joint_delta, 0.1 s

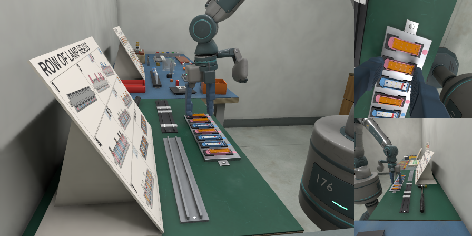R joints 40 26 114 -4 46 -112, 375 -309 44, -11 3 -99, -96 27 11, 51. Torso joints 76. Base. Camera 783 357 310, -39 -85 -35, -91 40 2

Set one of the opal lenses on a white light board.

R510514458498533490505 B500500500
